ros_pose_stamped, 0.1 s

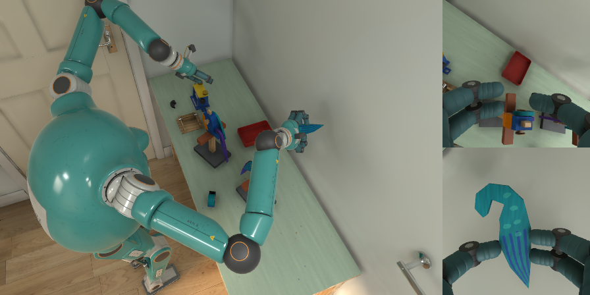R 604 -323 387, 86 15 -50, 32 61 73, 28, tips 0 -24 130, 12 21 131, -12 21 131. L 489 83 358, 62 -19 -76, 15 -92 36, 25, tips 0 22 130, 12 -21 131, -12 -20 131. Base. Camera -30 -747 1249, 34 49 -80, 81 -59 -1
right_pose: {position: {x: 0.6035, y: -0.3230, z: 0.3867}, orientation: {x: 0.348, y: 0.792, z: 0.276, w: 0.420}}
right_gripper: {position: 0.0279}
right_thumb: {thumb_x: 0.0000, thumb_y: -0.0241, thumb_z: 0.1299}
right_index: {index_x: 0.0115, index_y: 0.0210, index_z: 0.1307}
right_middle: {middle_x: -0.0115, middle_y: 0.0207, middle_z: 0.1306}
left_pose: {position: {x: 0.4893, y: 0.0828, z: 0.3581}, orientation: {x: 0.929, y: 0.130, z: 0.314, w: 0.148}}
left_gripper: {position: 0.0255}
left_thumb: {thumb_x: 0.0000, thumb_y: 0.0221, thumb_z: 0.1298}
left_index: {index_x: 0.0115, index_y: -0.0206, index_z: 0.1308}
left_middle: {middle_x: -0.0115, middle_y: -0.0203, middle_z: 0.1309}
base: {forward: 0.0000, left: 0.0000, turn_left: 0.000}

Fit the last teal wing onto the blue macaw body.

right_pose: {position: {x: 0.5965, y: -0.2824, z: 0.3923}, orientation: {x: 0.409, y: 0.735, z: 0.358, w: 0.404}}
right_gripper: {position: 0.0130}
right_thumb: {thumb_x: 0.0000, thumb_y: -0.0069, thumb_z: 0.1201}
right_index: {index_x: 0.0115, index_y: 0.0074, index_z: 0.1247}
right_middle: {middle_x: -0.0115, middle_y: 0.0066, middle_z: 0.1242}
left_pose: {position: {x: 0.4897, y: 0.0829, z: 0.3578}, orientation: {x: 0.929, y: 0.130, z: 0.314, w: 0.148}}
left_thumb: {thumb_x: 0.0000, thumb_y: 0.0220, thumb_z: 0.1298}
left_index: {index_x: 0.0115, index_y: -0.0206, index_z: 0.1307}
left_middle: {middle_x: -0.0115, middle_y: -0.0204, middle_z: 0.1308}
base: {forward: 0.0001, left: 0.0001, turn_left: 0.000}
